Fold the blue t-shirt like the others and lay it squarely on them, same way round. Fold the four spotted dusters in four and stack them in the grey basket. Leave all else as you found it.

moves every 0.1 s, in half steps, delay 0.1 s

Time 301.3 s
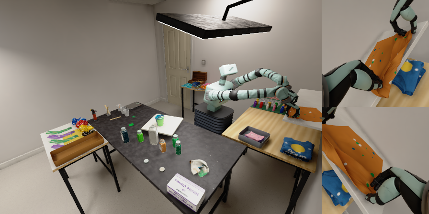C525 R725647479502600498579497438016t512522605i518551605m503550605e644619531 L755642518503600495449505586000t512467605i517463604m502460606e743597615

R504508500t500507499i500496500m500496500
Ri500495500m500495500
R502506500t500506500i500495500m500495500
Ri500495500m500495500
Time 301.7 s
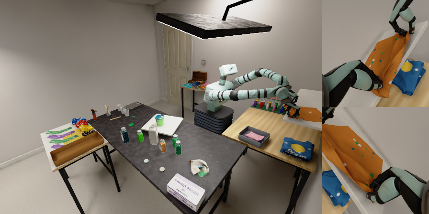C525 R726647479502600498579497438007t512526604i518546605m503545605e645619531 L755642518503600495449505586000t512467605i517463604m502460606e743597615

Rt501506500i500495499m500495500
Rt501507500i500495499m500495500
Rt501507500i500496499
Rt501505499i500499500m500499500
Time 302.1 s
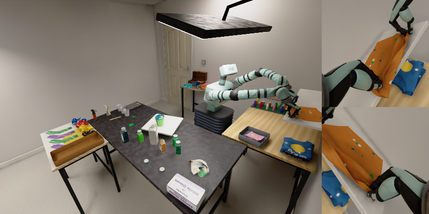C525 R726647479503600498579497438000t512529606i518542606m503540606e645619531 L755642518503600495449505586000t512467605i517463604m502460606e743597615

R500508500t501514496i499492497m501495498
Rt502522492i498487494m501492496
Rt503526489i497484492m501491495
Ri498485493
hold
